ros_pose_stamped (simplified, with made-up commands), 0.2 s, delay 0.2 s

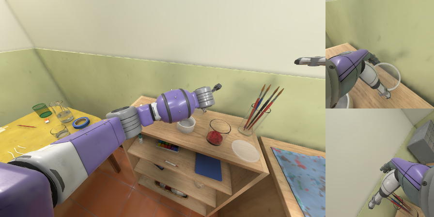R 533 -219 1304, 89 43 -14, 43 -90 2, 96, tips 15 -12 123, 21 106 124, 4 106 125, -13 107 122. L 686 40 1006, 50 -31 -81, -54 -84 0, 93, tips 15 9 124, 21 -98 125, 4 -101 125, -12 -100 121. Camera 150 32 1368, 74 29 -61, 37 -93 0
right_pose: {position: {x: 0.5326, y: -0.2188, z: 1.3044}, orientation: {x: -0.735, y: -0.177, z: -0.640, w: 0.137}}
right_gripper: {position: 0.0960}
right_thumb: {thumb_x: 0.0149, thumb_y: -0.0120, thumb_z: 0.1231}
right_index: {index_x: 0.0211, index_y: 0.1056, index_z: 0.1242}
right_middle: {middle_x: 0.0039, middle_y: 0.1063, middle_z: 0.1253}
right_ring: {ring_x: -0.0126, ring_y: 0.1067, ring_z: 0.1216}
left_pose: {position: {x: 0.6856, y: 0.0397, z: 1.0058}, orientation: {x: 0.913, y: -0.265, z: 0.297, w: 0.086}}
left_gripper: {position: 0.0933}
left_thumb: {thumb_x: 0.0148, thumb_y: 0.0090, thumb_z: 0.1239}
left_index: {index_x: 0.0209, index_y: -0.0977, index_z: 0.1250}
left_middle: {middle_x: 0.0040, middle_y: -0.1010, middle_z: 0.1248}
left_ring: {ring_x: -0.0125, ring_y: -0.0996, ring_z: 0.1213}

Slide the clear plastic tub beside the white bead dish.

right_pose: {position: {x: 0.5325, y: -0.2186, z: 1.3045}, orientation: {x: -0.735, y: -0.177, z: -0.640, w: 0.137}}
left_pose: {position: {x: 0.6954, y: 0.0328, z: 0.9877}, orientation: {x: 0.913, y: -0.265, z: 0.298, w: 0.086}}
left_gripper: {position: 0.0891}
left_thumb: {thumb_x: 0.0152, thumb_y: 0.0079, thumb_z: 0.1242}
left_index: {index_x: 0.0208, index_y: -0.0927, index_z: 0.1256}
left_middle: {middle_x: 0.0040, middle_y: -0.0992, middle_z: 0.1257}
left_ring: {ring_x: -0.0125, ring_y: -0.0928, ring_z: 0.1212}
